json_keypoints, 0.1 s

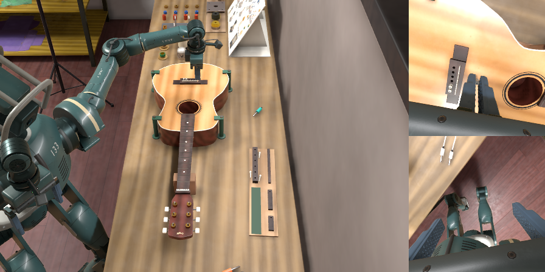R 324 -139 1152, 0 0 -100, 0 -100 0, 110. L 125 739 955, -1 1 -100, 59 -81 -2, 7. Base. Camera 1122 -474 2132, -45 56 -69, 79 61 -2
{"right": {"points": [323.8, -139.3, 1272.3, 323.8, -74.1, 1152.4, 323.8, -204.1, 1152.2]}, "left": {"points": [126.4, 737.5, 1075.4, 132.8, 728.4, 955.2, 117.1, 749.8, 955.6]}, "base": [0.0, 0.0, 0.000]}

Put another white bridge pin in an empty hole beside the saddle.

{"right": {"points": [323.8, -139.4, 1272.2, 323.8, -74.2, 1152.3, 323.8, -204.2, 1152.1]}, "left": {"points": [86.2, 748.4, 1073.4, 92.2, 739.4, 953.1, 76.5, 760.8, 953.7]}}
